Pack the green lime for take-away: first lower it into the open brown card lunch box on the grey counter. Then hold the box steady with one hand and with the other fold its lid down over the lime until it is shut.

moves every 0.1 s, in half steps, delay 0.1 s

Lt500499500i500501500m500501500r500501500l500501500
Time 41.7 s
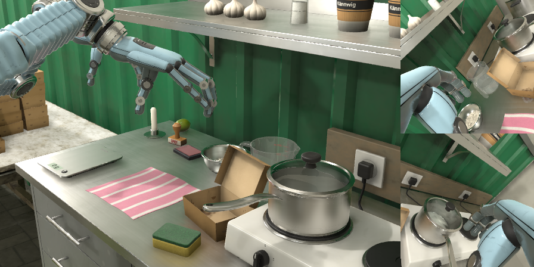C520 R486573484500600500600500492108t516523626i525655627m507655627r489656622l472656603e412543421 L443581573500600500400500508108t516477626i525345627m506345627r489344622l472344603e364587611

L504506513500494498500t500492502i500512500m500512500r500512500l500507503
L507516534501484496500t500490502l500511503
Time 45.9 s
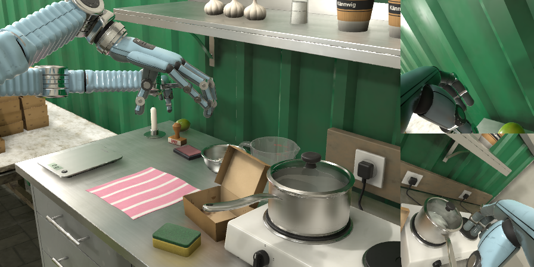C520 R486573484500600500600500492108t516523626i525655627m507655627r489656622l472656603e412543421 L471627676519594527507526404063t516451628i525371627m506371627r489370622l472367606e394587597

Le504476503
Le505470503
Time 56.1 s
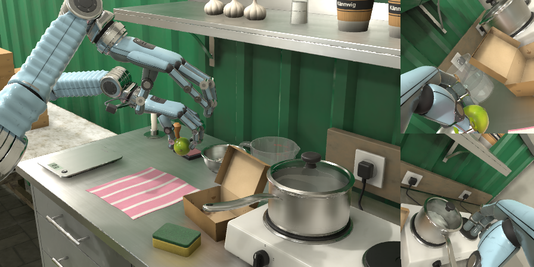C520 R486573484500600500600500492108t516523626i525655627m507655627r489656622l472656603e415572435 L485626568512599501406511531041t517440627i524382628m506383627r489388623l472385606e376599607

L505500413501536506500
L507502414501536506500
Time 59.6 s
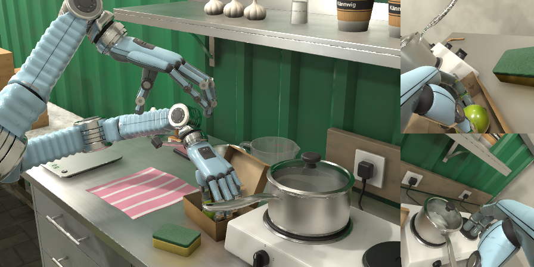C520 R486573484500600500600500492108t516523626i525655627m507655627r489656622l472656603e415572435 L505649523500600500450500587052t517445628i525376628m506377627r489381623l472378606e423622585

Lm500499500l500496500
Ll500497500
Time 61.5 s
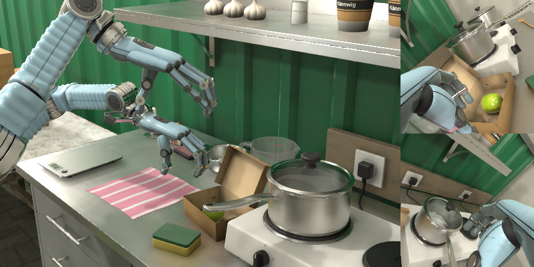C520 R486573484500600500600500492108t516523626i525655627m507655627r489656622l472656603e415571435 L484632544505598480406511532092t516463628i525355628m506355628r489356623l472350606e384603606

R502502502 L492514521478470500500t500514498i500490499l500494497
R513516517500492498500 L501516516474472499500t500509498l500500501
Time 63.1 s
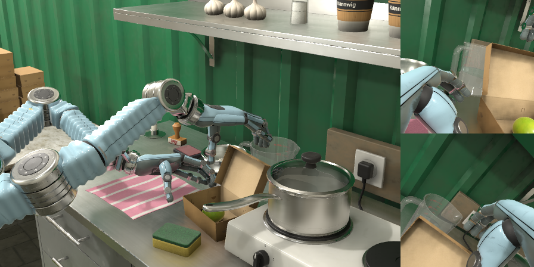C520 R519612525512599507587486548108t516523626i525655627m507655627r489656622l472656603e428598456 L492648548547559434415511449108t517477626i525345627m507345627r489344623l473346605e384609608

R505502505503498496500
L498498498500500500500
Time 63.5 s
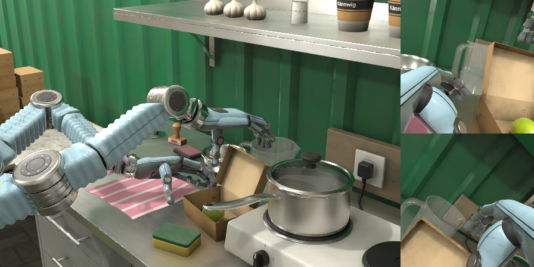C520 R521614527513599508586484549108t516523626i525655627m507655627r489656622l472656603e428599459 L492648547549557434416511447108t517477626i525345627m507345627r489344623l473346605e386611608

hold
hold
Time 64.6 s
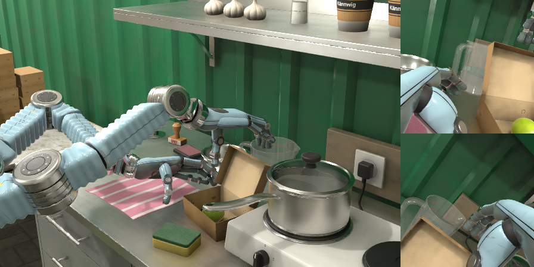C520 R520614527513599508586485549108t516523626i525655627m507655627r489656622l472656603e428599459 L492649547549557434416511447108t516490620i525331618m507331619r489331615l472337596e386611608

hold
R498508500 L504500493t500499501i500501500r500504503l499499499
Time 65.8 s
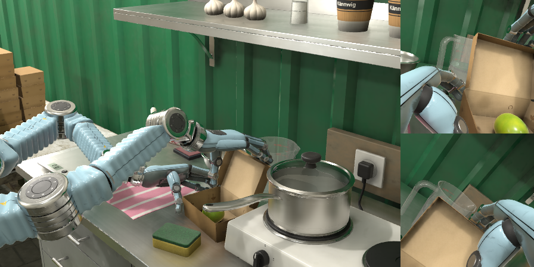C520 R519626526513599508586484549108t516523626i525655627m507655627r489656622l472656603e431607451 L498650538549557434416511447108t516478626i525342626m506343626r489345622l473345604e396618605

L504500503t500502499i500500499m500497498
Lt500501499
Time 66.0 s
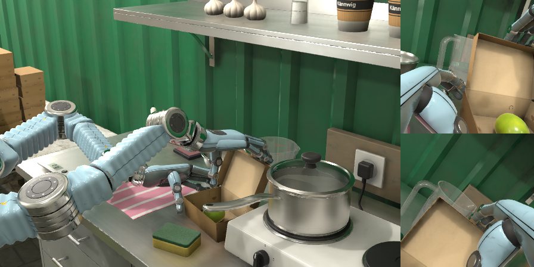C520 R519626526513599508586485549108t516523626i525655627m507655627r489656622l472656603e431607451 L498650539549557434416511447108t516480625i525341625m506339624r489343622l473345604e396618605

Lt500498501i500502501m500502501r500501501l499499499
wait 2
L500498500i500501501r500501500
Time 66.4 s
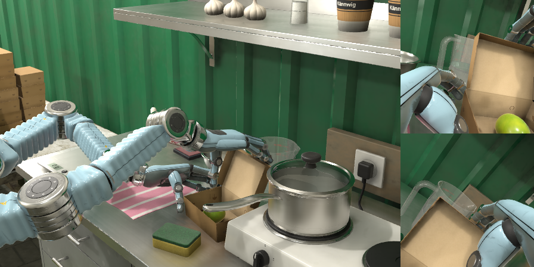C520 R519626526513599508586485549108t516523626i525655627m507655627r489656622l472656603e431607451 L498651539549557434416511447108t516478626i525343626m506341625r489344623l473347605e396618605

Lt500499501m500501501r500501500l500498498
Li500502501r500502500
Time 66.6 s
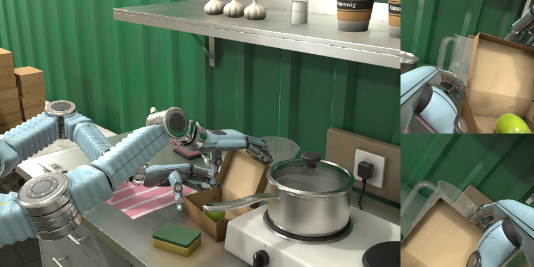C520 R519626526513599508586485549108t516523626i525655627m507655627r489656622l472656603e431607451 L498650539549557434416511447108t516477627i525343626m506341625r489345623l473347606e396618605

L498500500t500498500i500504501m500504502
Lt500500499i500505501m500505502r500503500l499499499
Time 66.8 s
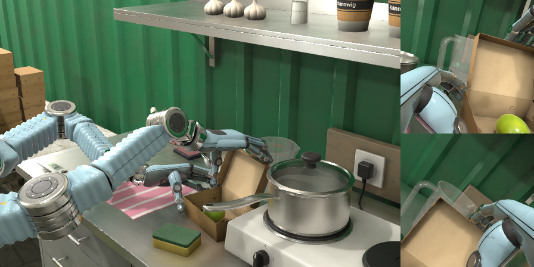C520 R519626526513599508586485549108t516523626i525655627m507655627r489656622l472656603e431607451 L498650539549557434416511447108t516475628i525345627m506342626r489346623l473348606e396618605

Li500506501r500505500l499504500
Lt500497499i500506500m500504500
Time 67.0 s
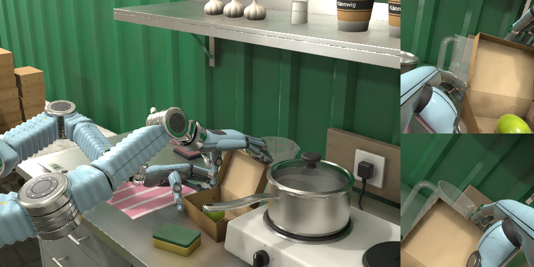C520 R519626526513599508586485549108t516523626i525655627m507655627r489656622l472656603e431607451 L498651539549557434416511447108t516475627i525348627m506346627r489348623l473349607e396618605

Lt500496500i500505500m500505500r500505500
Lt500501500i500499500m500505500r500505500l500503498
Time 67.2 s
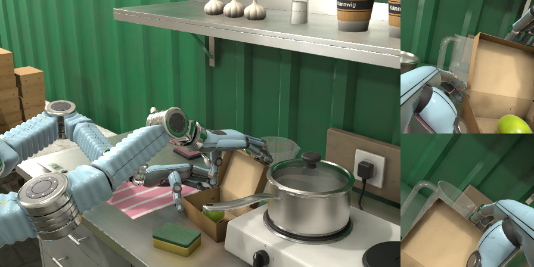C520 R519626526513599508586485549108t516523626i525655627m507655627r489656622l472656603e431607451 L498651539549557434416511447108t516474626i525350627m506348627r489351623l473353607e396618605

Lt500502500m500505500r500505500l500504499
Lm500505500r500505500l500504500
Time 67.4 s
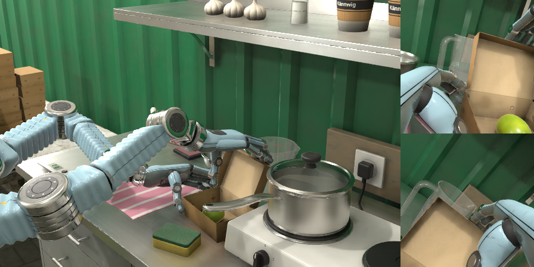C520 R519626526513599508586485549108t516523626i525655627m507655627r489656622l472656603e431607451 L498651539549557434416511447108t516475626i525349627m506351627r489354623l473355606e396618605

Lm500501500r500505500l500505500
Lt500498501i500502501r500499500l500496500
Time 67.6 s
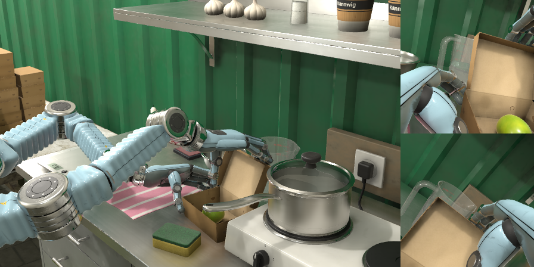C520 R519626526513599508586485549108t516523626i525655627m507655627r489656622l472656603e431607451 L498651539549557434416511447108t516475626i525349627m506352627r489358622l473359606e396618605

Lt500496501i500504501m500501501r500498500
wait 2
R480488486500498502500
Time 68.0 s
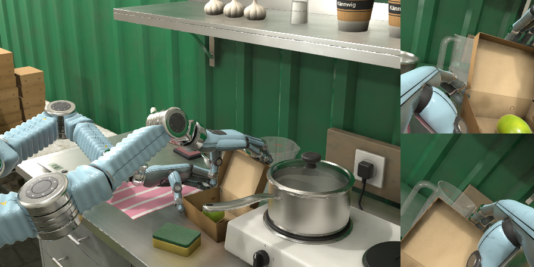C520 R519626526513599508586485549108t516523626i525655627m507655627r489656622l472656603e431607451 L498651539549557434416511447106t517474627i525350627m506352627r489356623l472353606e396618605

R461478472497496504500
R447474461495496507500 L498498498
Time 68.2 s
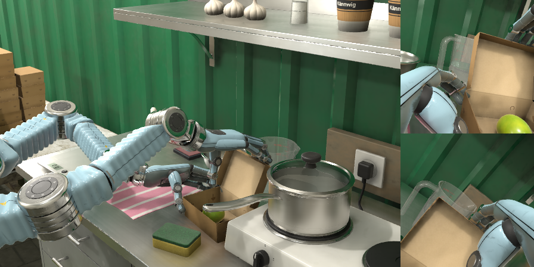C520 R517625524512599507585486550108t516523626i525655627m507655627r489656622l472656603e431606445 L498651539549557434416510447106t517473627i525350627m506352627r489356623l472353606e396618605

R438478461493496513500
R434486462490494518500
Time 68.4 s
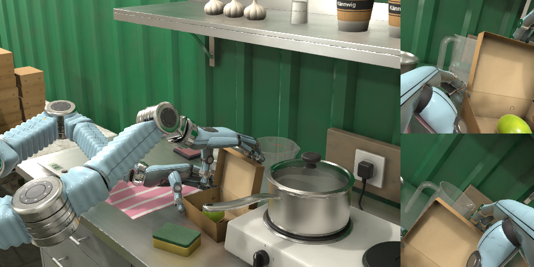C520 R512623521511599506585488551108t516523626i525655627m507655627r489656622l472656603e431605442 L498651539549557434416511447106t516473627i525350627m506352627r489356623l472353606e396618605

R434500462488494520500
R436516463488496520500
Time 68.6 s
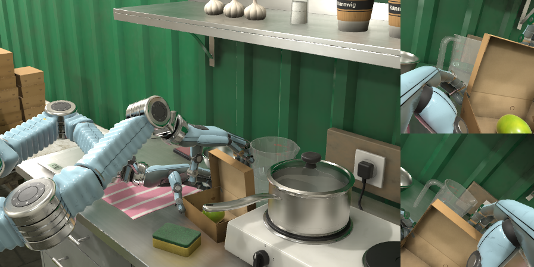C520 R505621517505600503585494553108t516523626i525655627m507655627r489656622l472656603e431603436 L498651539549557434416511447106t516473627i525350627m506352627r489356623l472353606e396618605

R442530466490496520500
R453540472490494518500
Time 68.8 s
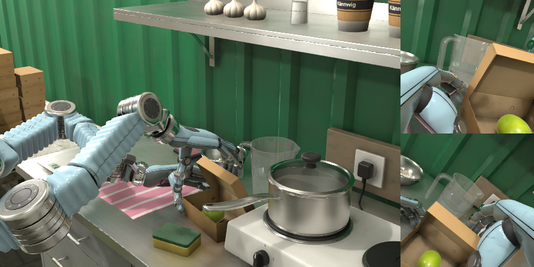C520 R497624512496600498584504554108t516523626i525655627m507655627r489656622l472656603e430602430 L498651539549557434416511447106t516473627i525350627m506352627r489356623l472353606e396618605

R465544479491496516500
R476544485493498513500
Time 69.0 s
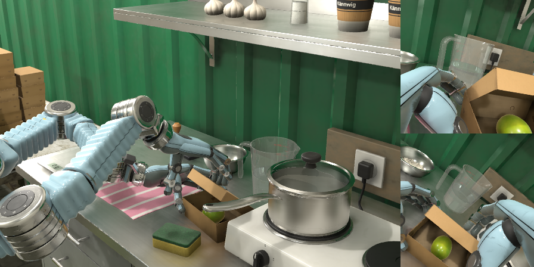C520 R492628509490599494582511556108t516523626i525655627m507655627r489656622l472656603e430604428 L498651539549557434416511447106t516473627i525350627m506352627r489356623l472353606e396618605

R484538491496498509500
R489532494
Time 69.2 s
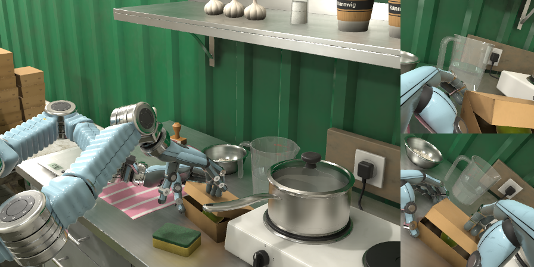C520 R490633507486599492581516556108t516523626i525655627m507655627r489656622l472656603e430606426 L498651539549557434416511447106t516473627i525350627m506352627r489356623l472353606e396618605

R493524496
R496516497
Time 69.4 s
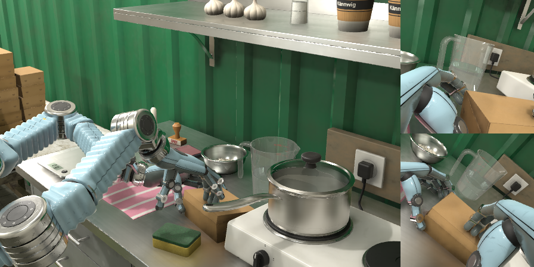C520 R489636507485599492581517556108t516523626i525655627m507655627r489656622l472656603e430607425 L498651539549557434416511447106t516473627i525350627m506352627r489356623l472353606e396618605

hold
R500504500
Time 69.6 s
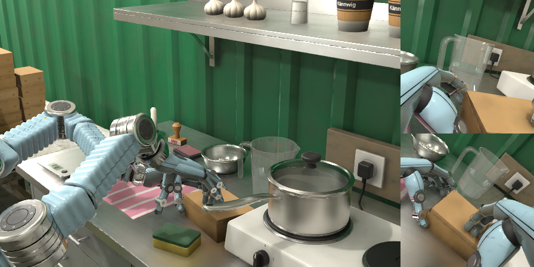C520 R488638506485599491581517556108t516523626i525655627m507655627r489656622l472656603e430608425 L498651539549557434416511447106t516473627i525350627m506352627r489356623l472353606e396618605

R498502500
R498504500
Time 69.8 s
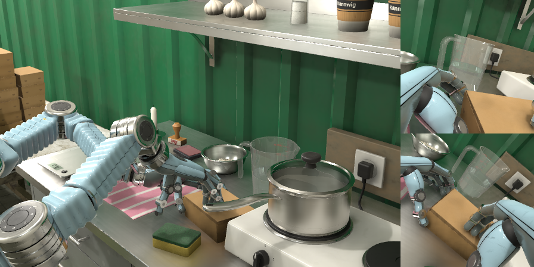C520 R488638507485599491581517556108t516523626i525655627m507655627r489656622l472656603e430608425 L498651539549557434416511447106t516473627i525350627m506352627r489356623l472353606e396618605

hold
R500502500
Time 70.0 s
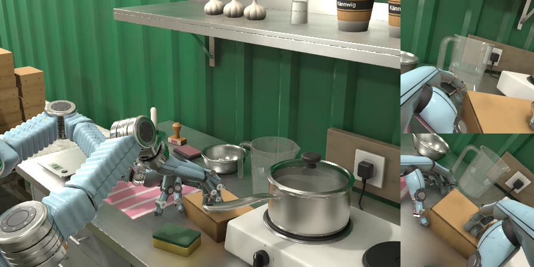C520 R488638506485599491581517556108t516523626i525655627m507655627r489656622l472656603e430608425 L498651539549557434416511447106t516473627i525350627m506352627r489356623l472353606e396618605

R500502500
hold
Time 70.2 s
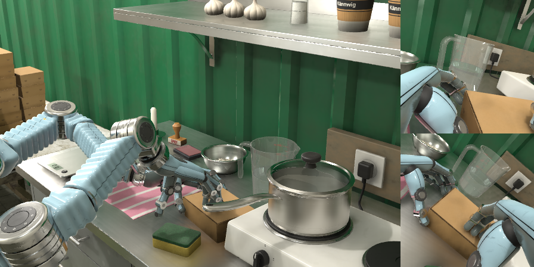C520 R488639507485599491581517556108t516523626i525655627m507655627r489656622l472656603e430608425 L498651539549557434416511447106t516473627i525350627m506352627r489356623l472353606e396618605

hold
R498476500 Lt500499500i500502501m500501500
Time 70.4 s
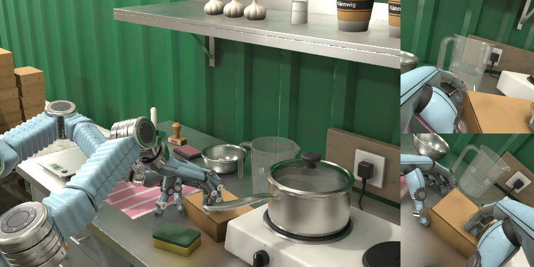C520 R488639507485599492581517556108t516523626i525655627m507655627r489656622l472656603e430608425 L498651539549557434416511447106t516473627i525350627m506352627r489356623l472353606e396618605

R498450500 Lt499500500i500500501m500500501
R496432499 Lt500502500i500498500m500498500r500498500l500499501
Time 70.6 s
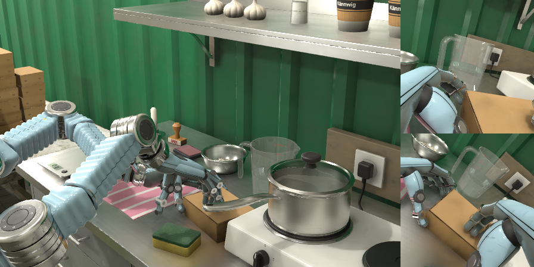C520 R488634506485599491581517556108t516523626i525655627m507655627r489656622l472656603e430605426 L498651539549557434416511447107t516474627i525349628m506352627r489356623l472353606e396618605

R495428497 L496498499t500504500i500496500m500496500r500495500l500496500
R493416495 L495500497t500509496i500488495m500486495r500483497l500492496
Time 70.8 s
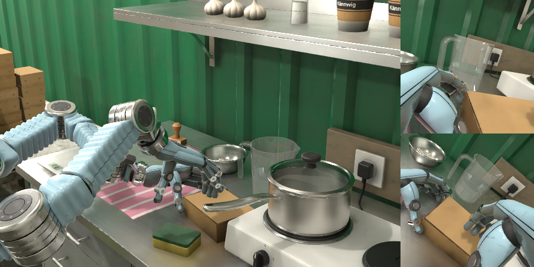C520 R488626506485599491581517556108t516523626i525655627m507655627r489656622l472656603e429601427 L498651539549557434416511447108t516476627i525347628m506350628r489354623l472351606e396618605

R491406494 L492498500t500512493i500487494m500485494r500481494l500486489
R491416496 L484492517t500510494i500491495m500489495
